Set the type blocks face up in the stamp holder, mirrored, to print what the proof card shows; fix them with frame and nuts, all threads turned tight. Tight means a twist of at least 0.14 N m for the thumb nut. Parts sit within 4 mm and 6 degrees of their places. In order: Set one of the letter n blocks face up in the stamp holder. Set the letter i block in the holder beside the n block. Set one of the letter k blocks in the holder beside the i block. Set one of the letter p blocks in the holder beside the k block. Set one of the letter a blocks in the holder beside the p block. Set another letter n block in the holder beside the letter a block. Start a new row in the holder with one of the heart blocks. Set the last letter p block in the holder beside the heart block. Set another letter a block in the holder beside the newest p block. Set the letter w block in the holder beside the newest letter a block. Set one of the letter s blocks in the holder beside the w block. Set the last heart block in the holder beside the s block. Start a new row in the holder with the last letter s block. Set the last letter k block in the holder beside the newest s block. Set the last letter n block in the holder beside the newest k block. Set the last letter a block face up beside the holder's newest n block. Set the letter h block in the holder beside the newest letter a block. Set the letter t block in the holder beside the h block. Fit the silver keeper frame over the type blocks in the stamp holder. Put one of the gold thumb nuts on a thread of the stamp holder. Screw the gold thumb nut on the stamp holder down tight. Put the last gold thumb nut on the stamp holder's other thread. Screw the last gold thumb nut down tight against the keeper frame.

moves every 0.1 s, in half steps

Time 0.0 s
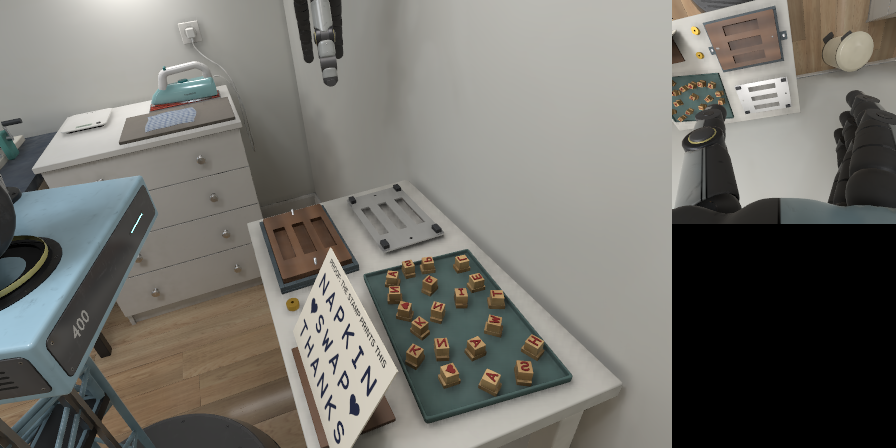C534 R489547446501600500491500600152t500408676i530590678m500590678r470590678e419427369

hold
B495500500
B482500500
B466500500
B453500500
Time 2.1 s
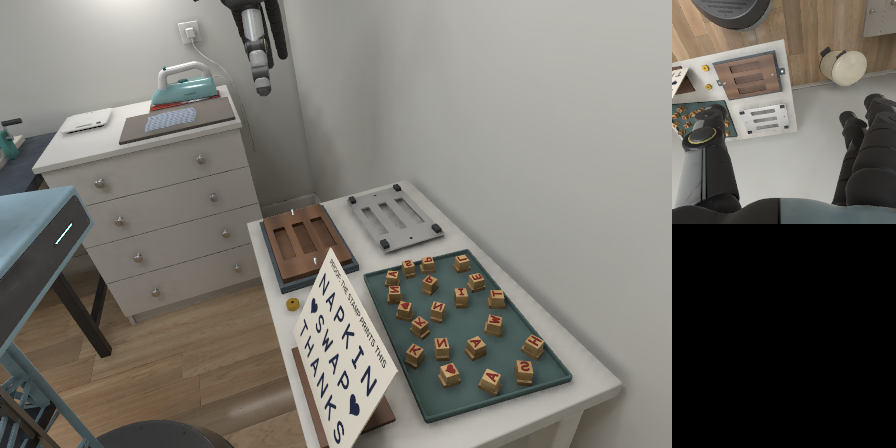C534 R462547444501600500491500600152t500407676i530612666m500590678r470612666e391427367

Ri500511492r500511492
Ri500507494r500507494
Ri500504496r500504496
R502500496t500502500m500498500
R507500485t500506500m500495500
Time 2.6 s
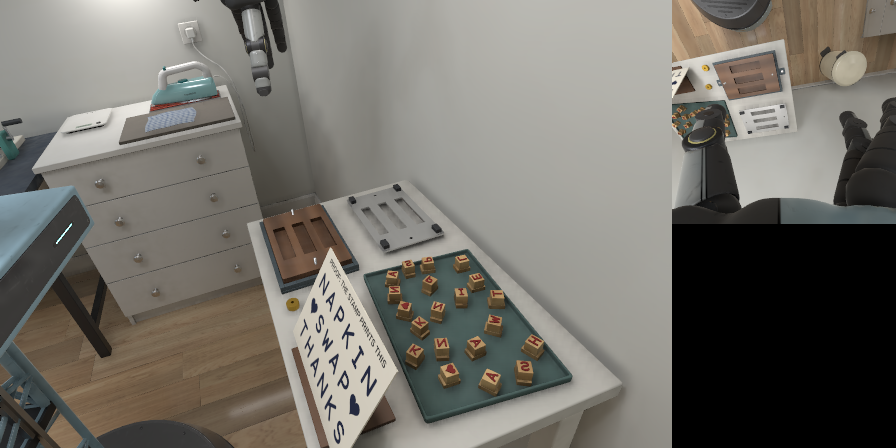C534 R462547443501600500491500600152t500408676i530624657m500590678r470624657e391427366

R513500469t500508500i500501500m500492500r500501500
R525498442500498500500t500510500m500490500
R537500419t500510499m500490499
R546500400500498500500t500509499m500490499
R549500394500496500500t500507500m500491500
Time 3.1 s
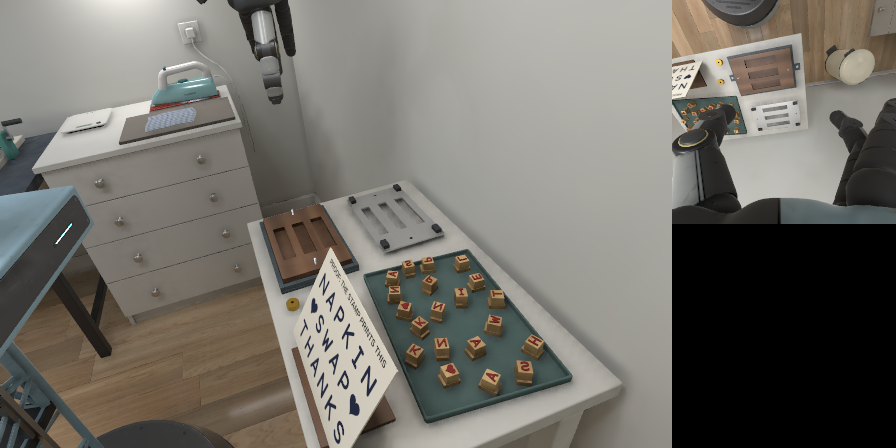C534 R469547428501600500489500599129t500422676i530625657m500574678r470625657e390425360

R549500390t500506500m500496500
R551498389500496500500t500503500
R549500390t500502501i500498501m500488501r500498501
R551500389498498500500t500497500i500500499m500498500r500500499
R549500392498498500500t500501500i500501499r500501499
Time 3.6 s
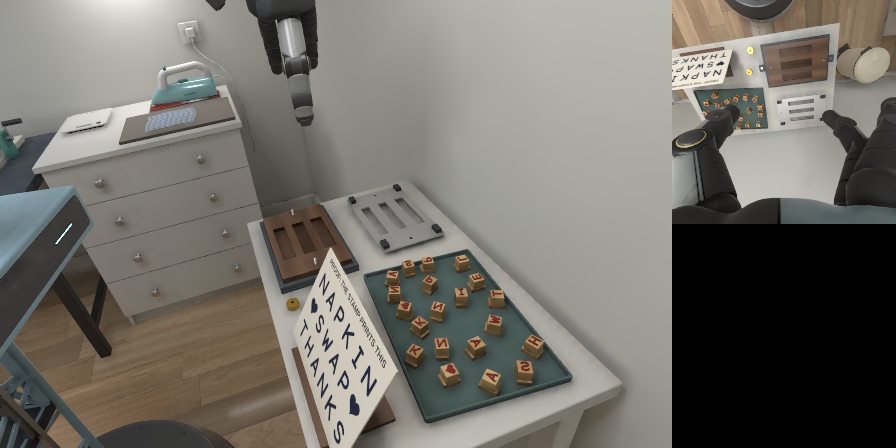C534 R481547399500600501486499599115t500426677i530623658m500564679r470623658e390424352

R551506389498496500500t500502500m500499500
R549522390t500504499m500502499
R551544389500498500500m500502500
R551570391500498500500
R551586391500496500500
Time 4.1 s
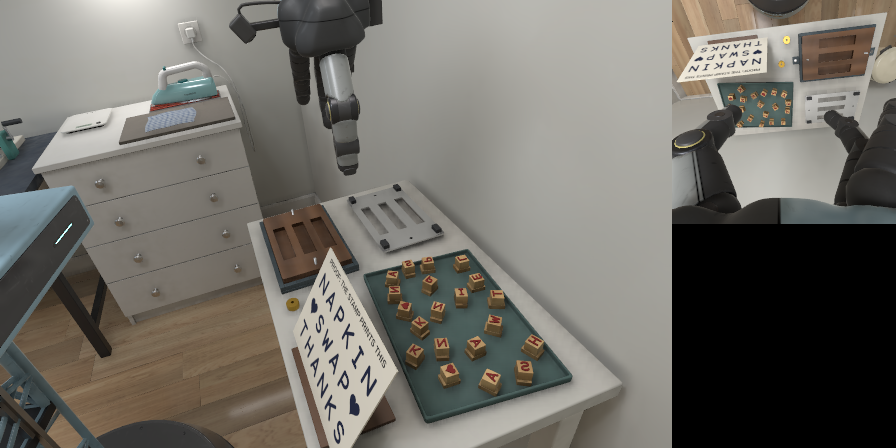C534 R493553374500600501484499599115t500429676i530625657m500568678r470625657e398426348

R546594398
R541586410498498498500e566526495
R529564435
R519540460
R509518483
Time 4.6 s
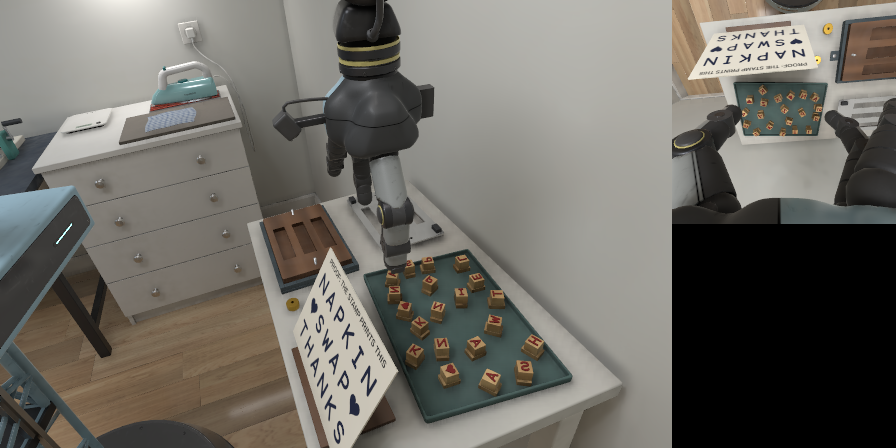C534 R503573351499600500482500598116t500430676i530625657m500568678r470625657e414432346

R504506496500498498500
hold
hold
hold
hold
hold
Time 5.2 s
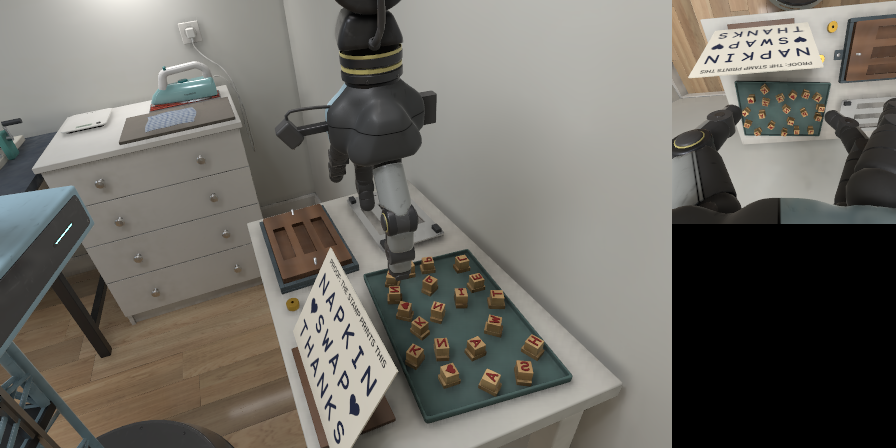C534 R503574351500600500481500598116t500430676i530625657m500568678r470625657e414432345

R502518500500504500500t500502500m500498500
R506540501500506500500t500505500m500495500
R512568505500510500500t500508500m500492500
R517584507500516500500t500511500m500490500
R519584508500520500500m500489500
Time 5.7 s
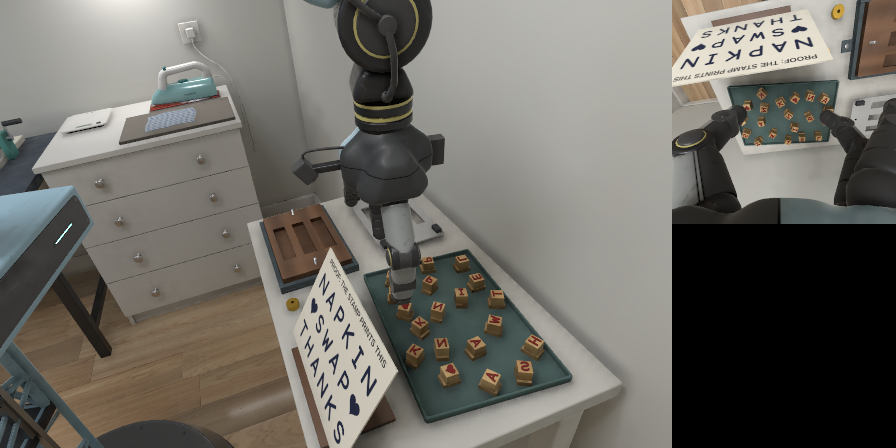C534 R506589352499600500490500600098t500438676i530625657m500559678r470625657e423437347

R521570508500520498500t500507500m500488500
R523542508500520498500t500505500m500488499
R523516506500522498500t500506500m500488494
R523502506500522498500t500507500m500489489
R521498508500520498500t500508499m500490485
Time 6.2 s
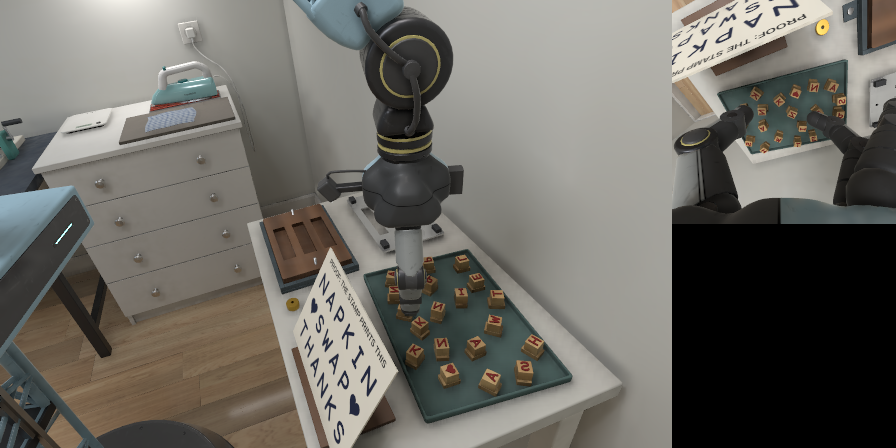C534 R511596353500600500507500600073t500446676i530625657m500541672r470625657e431443351

R521500508500520500500t500510495m500490488e510510519
R521500506500522500500t500511489m500490493
R523500508500522500500t500511485m500490497
R523500508500520498500t500511486m500490499
R523500508500520498500t500509492m500495500
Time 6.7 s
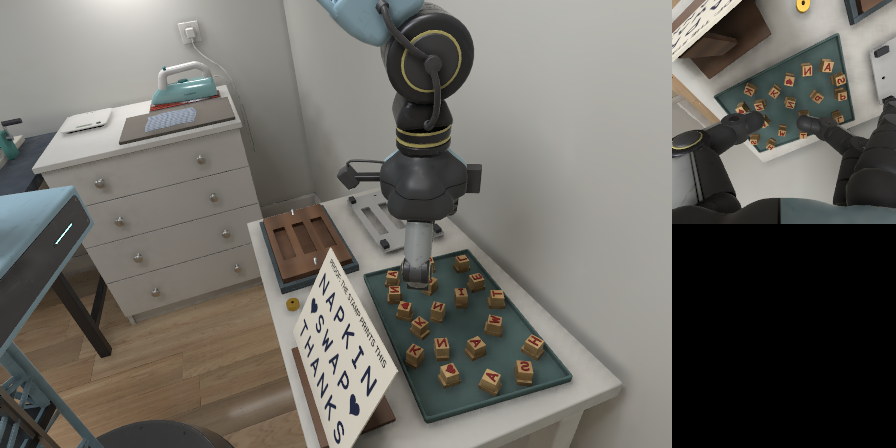C534 R518596356501600500527500596037t500464659i530625657m500525660r470625657e434446355

R521500508500522500500t500507497m500495500
R521500508500522500500t500505500m500496500
R523500506500520500500t500505501m500496500
R518500504500516500500t500504501
R514506505500512500500t500506500
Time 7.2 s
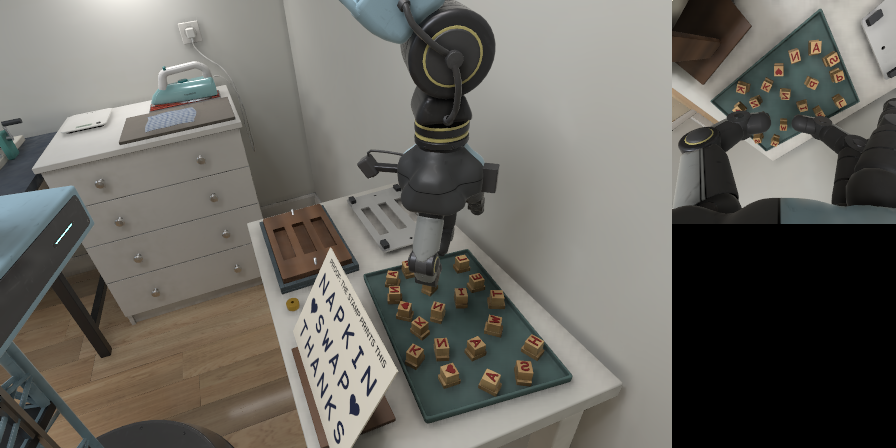C534 R523596357500600499544500590025t500472658i530625657m500520660r470625657e437449358

R508522503500508498500t500505500
R502540502t500505500
R500562500t500500499m500498499
R500576500500500500500t500502499i500496503m500495498r500496503
R500566500t500502500i500499500m500501500r500499500
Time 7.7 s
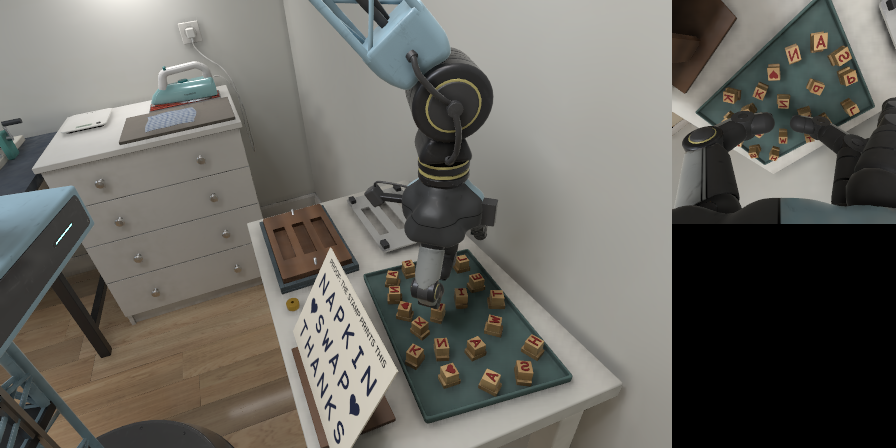C534 R524610358501600499546501589017t500476658i530623659m500517659r470623659e444455360

R500544500t500502499i500499500m500499499r500499500e521522508
R498518500t500502500i500503498m500503501r500503498
R500506500t500501500i500502499r500502499
hold
hold
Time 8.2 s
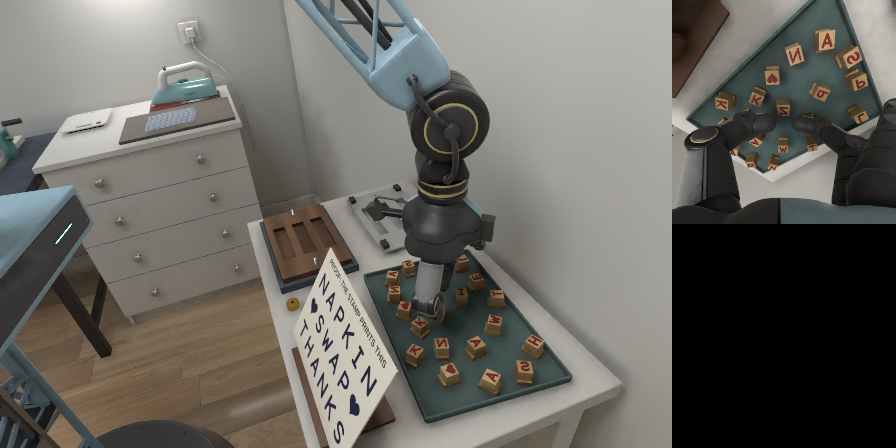C534 R524614358501600499546500589018t500478658i530625657m500520660r470625657e446458361

hold
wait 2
R502516502504496500500
R502530502506494498500
R502530500506496498500
R500518500
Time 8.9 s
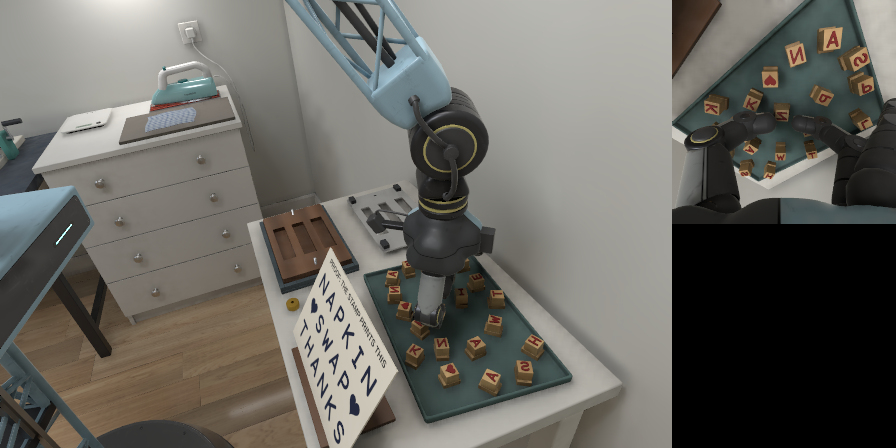C534 R524618358502600502544497590018t500478658i530625657m500520660r470625657e449460358

R500510500
R500508500t500502500m500499500
Rt500505500m500495500
hold
Rt500504500m500495500
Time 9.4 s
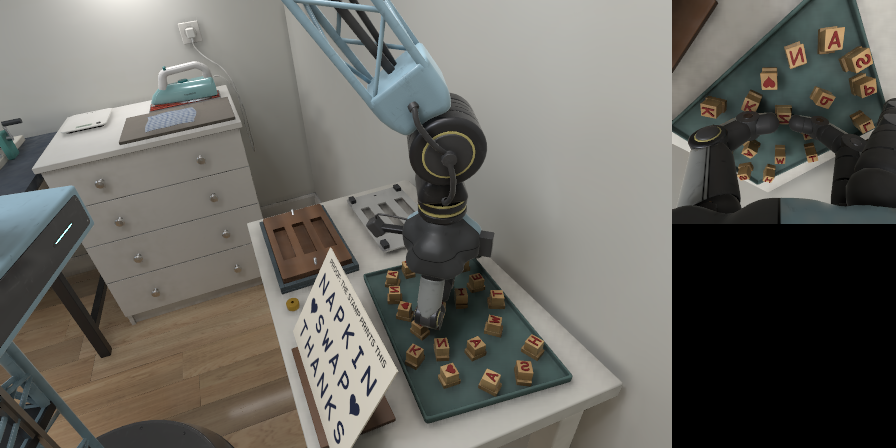C534 R524620358502600502544497590011t500482658i530625657m500516660r470625657e450460358

Rt500499500m500499500
Rt500501498i500497502m500496497r500497502
Rt500504497i500493506m500492495r500493506
Ri500493506r500493506
R500496500t500506497i500492506m500491496r500492506
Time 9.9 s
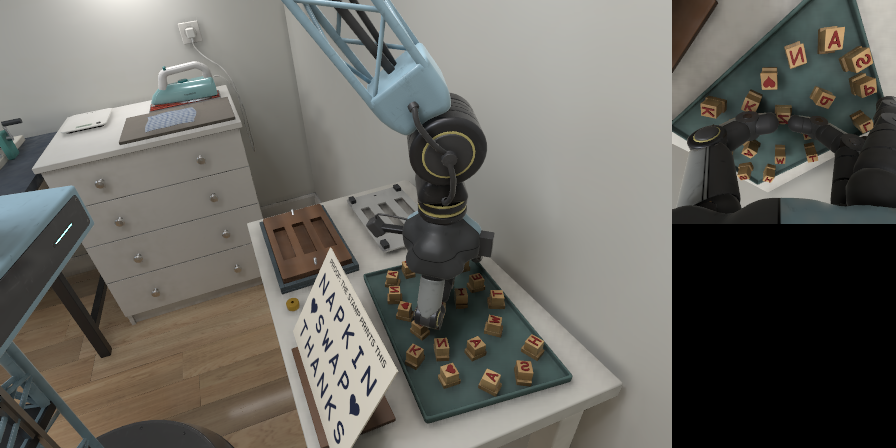C534 R524620358502600502544497590011t500481658i530618662m500515659r470618662e450460358

R500482500t500507497i500492506m500490496r500492506
R500464500i500492506m500490495r500492506
R496444502t500508496i500492505m500489494r500492505
R491438509500504500500i500492505m500488494r500492505
R478454530502510500500i500492505r500492505
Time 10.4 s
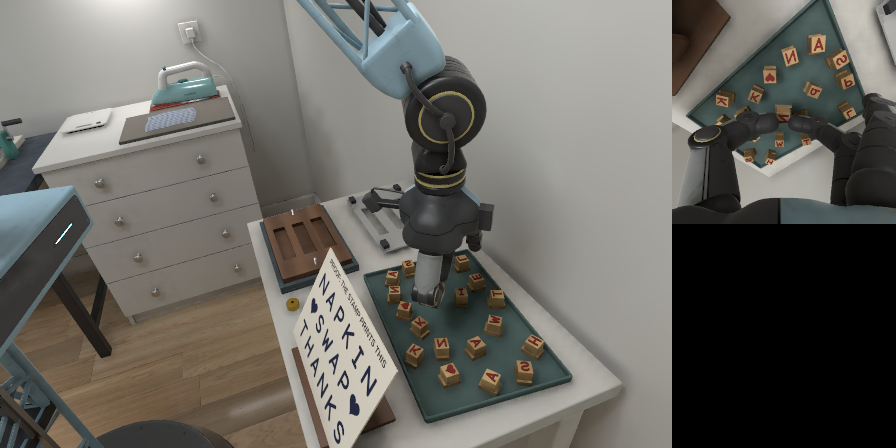C534 R523608359503600503545496589010t500481658i530606671m500515660r470606671e444455358

R460478555502518500500i500492505r500492505
R439496583504528500500
R424498603506534498500e447474561
R417500611506538496500
R417500613506538496500
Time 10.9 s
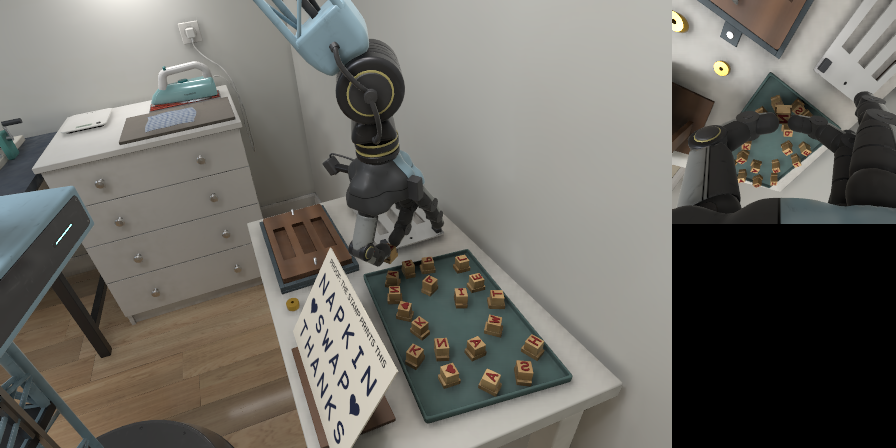C534 R506607383507600506568491573010t500481658i530599675m500515660r470599675e432448369

R417500611504538498500
R419500607504536498500e442480551
R420500605504534496500e449482536
R426500598504534496500e454484528
R428500596504534496500e453488534
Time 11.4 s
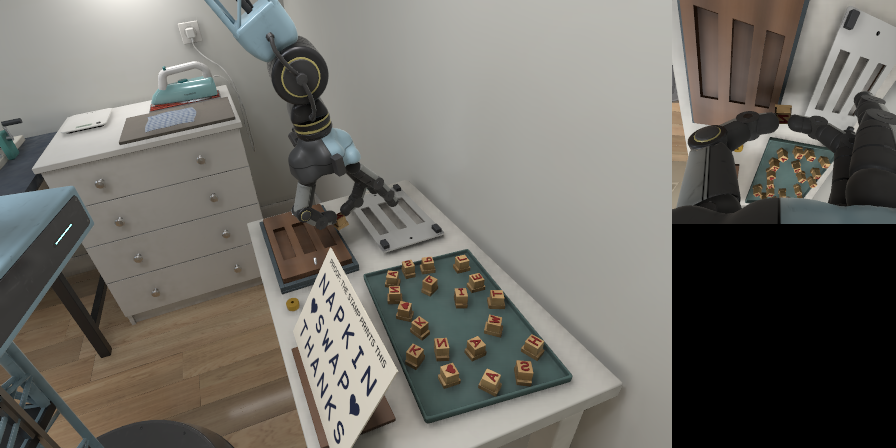C534 R488607407513599507585486550010t500481658i530599675m500515660r470599675e418443382

R430502596503532494500e451494544
R439504581502526496500e456498546
R458508556502518496500e467504541
R478512528502510498500e484506527
R493510511e497506512
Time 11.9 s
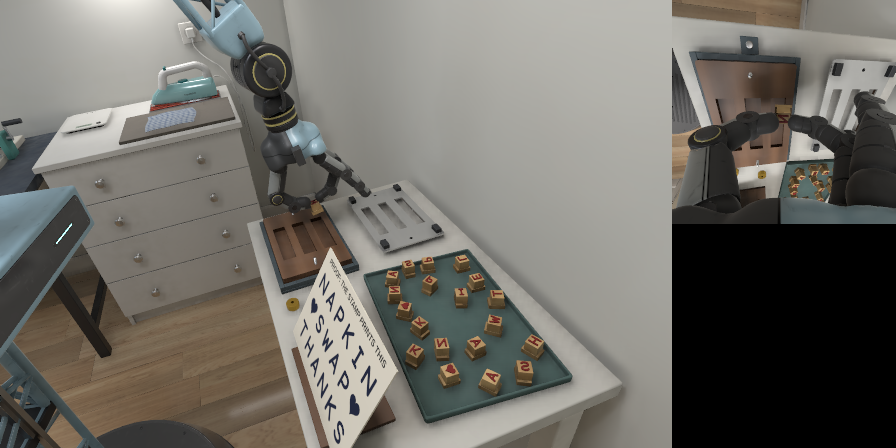C534 R475609425518598506593481531010t500481658i530599675m500515660r470599675e408443392

R498506500e504504502
Re504502500
R500500498500502500500
hold
hold
